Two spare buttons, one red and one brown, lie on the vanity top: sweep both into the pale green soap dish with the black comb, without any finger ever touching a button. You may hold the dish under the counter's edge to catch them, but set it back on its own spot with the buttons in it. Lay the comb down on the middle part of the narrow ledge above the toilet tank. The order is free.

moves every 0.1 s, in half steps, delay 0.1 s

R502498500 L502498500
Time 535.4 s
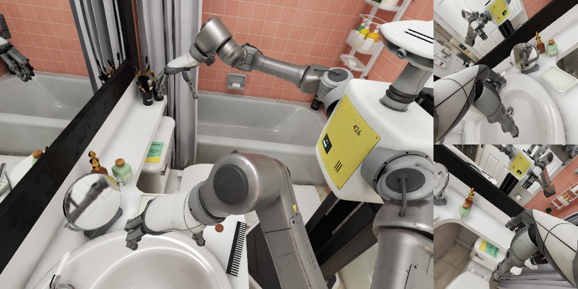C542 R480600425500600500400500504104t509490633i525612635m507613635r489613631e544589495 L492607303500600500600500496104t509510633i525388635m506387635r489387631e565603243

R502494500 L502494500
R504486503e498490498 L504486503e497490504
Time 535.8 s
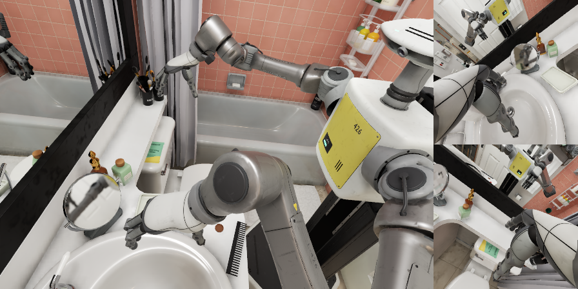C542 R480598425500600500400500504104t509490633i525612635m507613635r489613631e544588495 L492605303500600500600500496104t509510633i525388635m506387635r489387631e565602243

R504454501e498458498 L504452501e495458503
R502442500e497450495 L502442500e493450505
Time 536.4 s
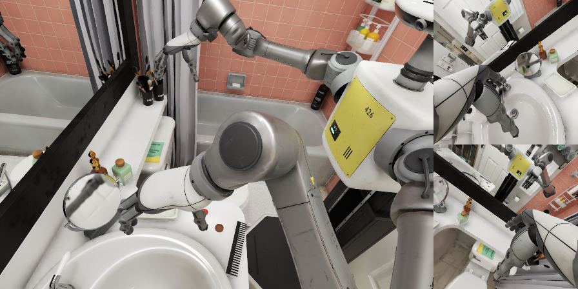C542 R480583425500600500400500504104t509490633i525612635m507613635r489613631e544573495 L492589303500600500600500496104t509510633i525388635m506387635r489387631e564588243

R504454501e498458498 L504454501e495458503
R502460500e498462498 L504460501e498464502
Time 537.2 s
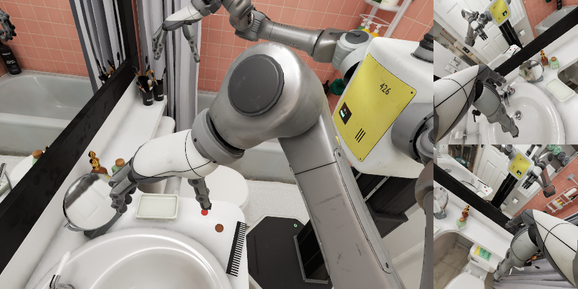C542 R480567425500600500400500504104t509490633i525612635m507613635r489613631e544556495 L492573303500600500600500496104t509510633i525388635m506387635r489387631e564571243

R504454501e498456498 L504454501e497456504
R504460501e500460500 L504460503e500460502
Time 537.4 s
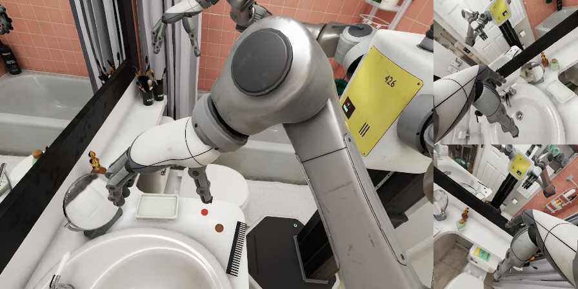C542 R480563425500600500400500504104t509490633i525612635m507613635r489613631e544552495 L492569303500600500600500496104t509510633i525388635m506387635r489387631e564566243

R504470503e500468500 L504470503e500468502
R502484502e500482500 L502482502
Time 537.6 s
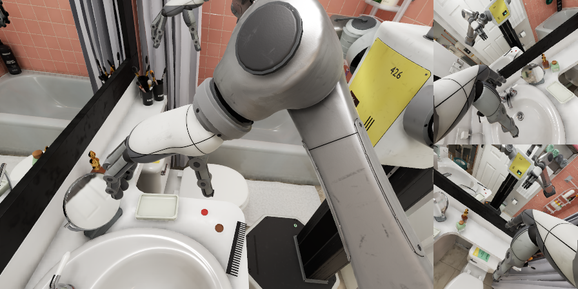C542 R480558424500600500400500504104t509490633i525612635m507613635r489613631e544547495 L492564303500600500600500496104t509510633i525388635m506387635r489387631e565562243

R502494502e498496498 L502494500
hold
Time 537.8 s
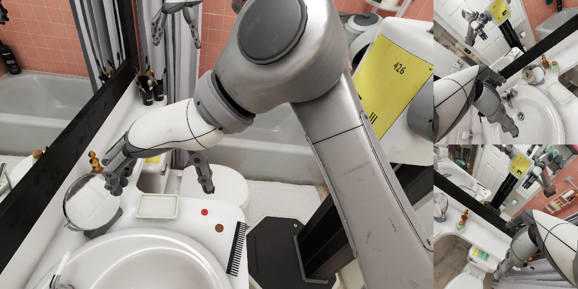C542 R480557425500600500400500504104t509490633i525612635m507613635r489613631e544545495 L492563303500600500600500496104t509510633i525388635m506387635r489387631e565559243

hold
hold
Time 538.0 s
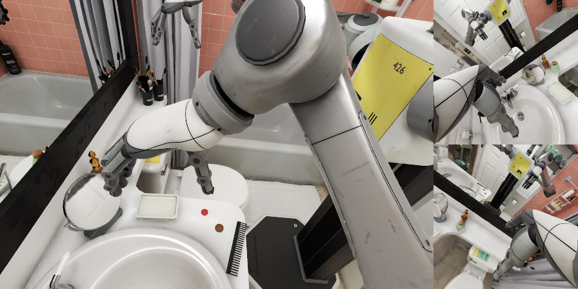C542 R480557425500600500400500504104t509490633i525612635m507613635r489613631e544545495 L492563303500600500600500496104t509510633i525388635m506387635r489387631e565559243

hold
Rm500499500
Ri497500500m499484499r500491501
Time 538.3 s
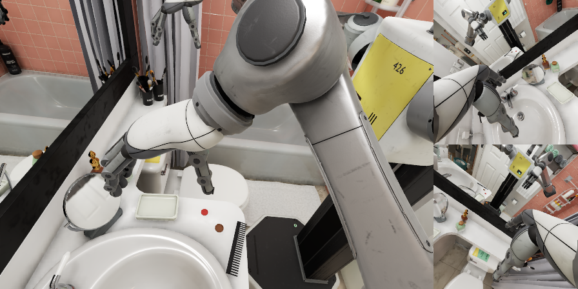C542 R480557425500600500400500504104t509490633i525612635m507613635r489613631e544545495 L492563303500600500600500496104t509510633i525388635m506387635r489387631e565559243

Ri494500500m498457486r499460495
Ri493500499m499441461r500434467
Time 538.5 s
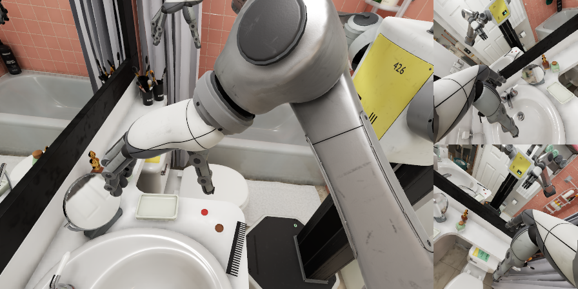C542 R480557425500600500400500504104t509490633i524612635m506609635r489612632e544545495 L492563303500600500600500496104t509510633i525388635m506387635r489387631e565559243

Ri494500499m501453449r500443446
Rm502477460r502471450
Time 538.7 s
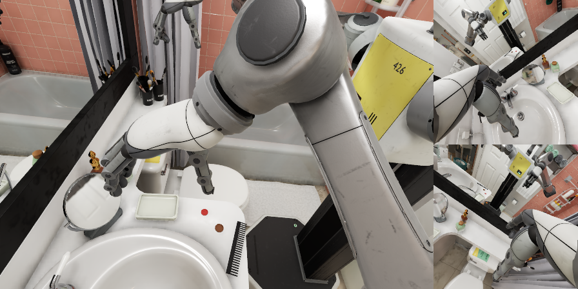C542 R480557425500600500400500504085t509490633i520612635m505570621r487572625e544545495 L492563303500600500600500496104t509510633i525388635m506387635r489387631e565559243

Rm501494481r501494473
Rm501499494r501498491
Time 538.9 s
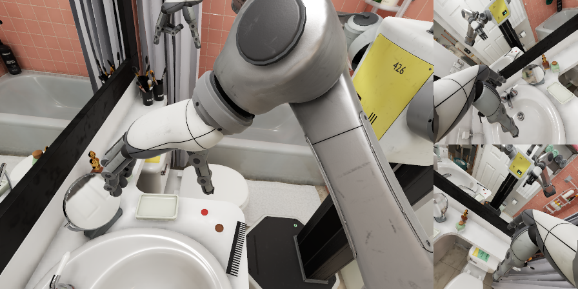C542 R480557425500600500400500504074t509490633i517612634m506548586r489543583e544545495 L492563303500600500600500496104t509510633i525388635m506387635r489387631e565559243

Rm500500498r500500495
hold
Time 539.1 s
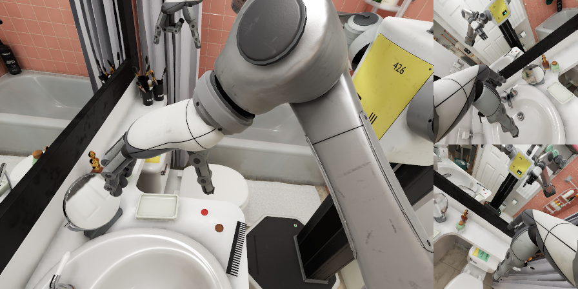C542 R480557425500600500400500504073t509490633i516612634m507547581r489542575e544545495 L492563303500600500600500496104t509510633i525388635m506387635r489387631e565559243

hold
hold
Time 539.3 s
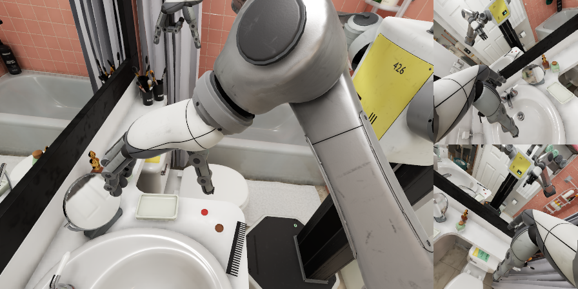C542 R480557425500600500400500504073t509490633i516612634m507547580r489543572e544545495 L492563303500600500600500496104t509510633i525388635m506387635r489387631e565559243

R506502499500494500500t501505501i500492502 L502506509498504502500t500499500r500502500
R511510496500488500500t501508501i500488502 L503518515497510504500t500494501i500503501m500502500
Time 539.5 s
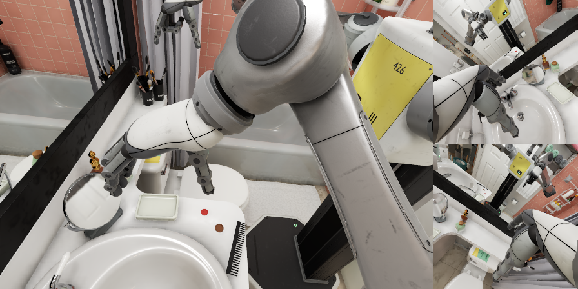C542 R480557424500600500400500503073t509490633i516612634m507547580r489543572e544545495 L492563303500600500600500496104t509510633i525388635m506387635r489387631e565559243

R516520493500478500500t502511500i500486501 L503536525495520507500t500499500i500501500m500501500r500501500
R520526490500468500500t502511500i500488499 L502550533492526509500i500501500m500502500
